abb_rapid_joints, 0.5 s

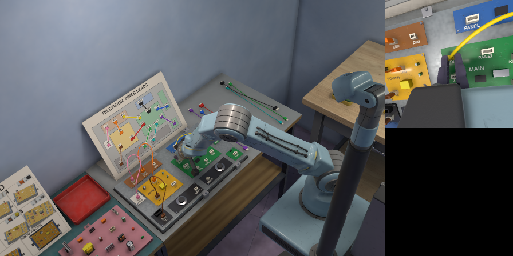R joints -47 48 -30 112 -17 -12 56, 611 205 69, 61 1 -79, 1 -100 -1, 10. Torso joints 573. Base. Camera -267 877 1343, 53 -46 -71, -71 -70 -7
MoveAbsJ [-47.0,48.4,-30.3,111.6,-17.4,-11.6,56.3], vmax, fine, tool0;
g_MoveTo 10.1;
Set_torso [573.5];
Set_base [0.0,0.0,0.0];

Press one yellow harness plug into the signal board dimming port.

MoveAbsJ [-47.8,50.0,-31.1,111.7,-15.9,-12.6,56.7], vmax, fine, tool0;
g_MoveTo 0.3;
